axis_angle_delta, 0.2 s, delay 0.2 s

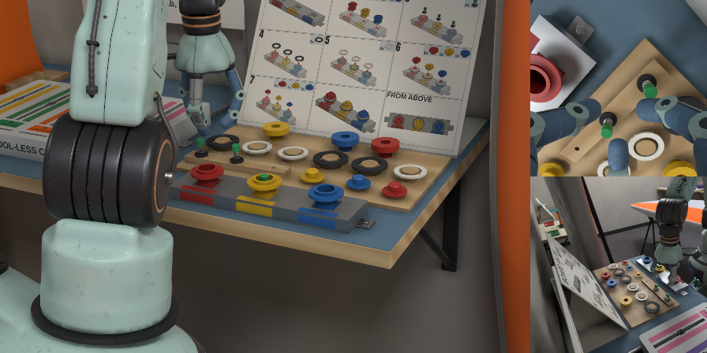R 342 261 939, 0 0 -100, 88 47 -1, 34, tips 0 -25 146, 22 13 147, -22 12 146. Camera -546 -739 1431, 65 64 -41, 69 -72 -4

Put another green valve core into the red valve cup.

position: 0.8 3.2 -1.5; rotation: 0.95 -0.29 0.06 0.5; gripper: 3.5; thumb: 0.0 0.0 0.0; index: 0.0 0.1 0.0; middle: 0.0 0.0 0.0
